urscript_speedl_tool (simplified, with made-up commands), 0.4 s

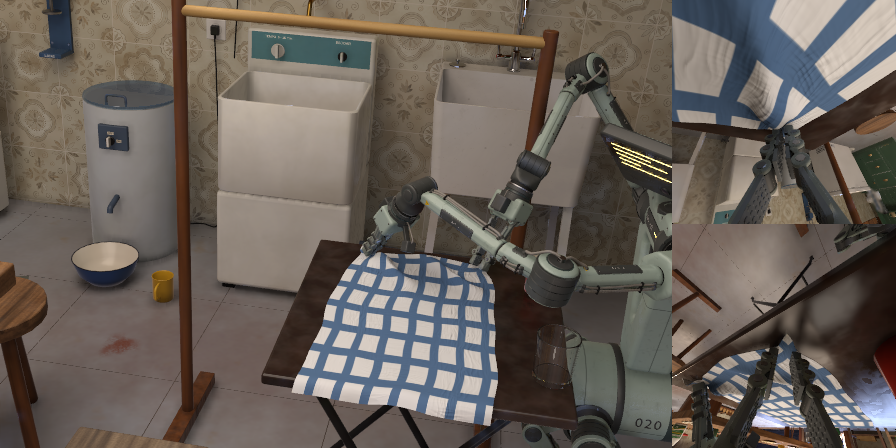R 382 862 1708, -41 87 -27, 55 0 -84, 19. L 130 864 1744, -34 81 48, -82 0 -58, 3. Camera 1664, 2 42 91, 100 -6 0

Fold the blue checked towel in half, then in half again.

right: speedl(in_tool([0.001, 0.000, 0.001, 0.01, -0.01, -0.01]), a=5)
right: rq_move(246)
left: speedl(in_tool([0.000, 0.000, 0.000, 0.00, 0.00, 0.00]), a=5)
left: rq_move(255)
